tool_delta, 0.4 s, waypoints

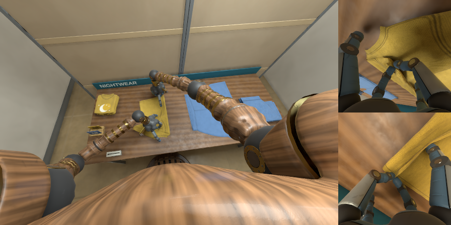R -95 940 663, 7 100 1, -99 7 -15, 0, tips 0 -11 177, 116 0 177, -1 6 174, -116 0 177. L -97 938 326, 37 93 5, -91 38 -15, 0, tips 0 9 175, 116 0 177, 0 -10 175, -115 0 177. Base. Camera 969, 0 89 45, 100 0 0

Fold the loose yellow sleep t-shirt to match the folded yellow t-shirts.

R500500500t500523484i500500500m500472477r500500500 L500498500t500480485i501500500m500531476r499500500 B500500500
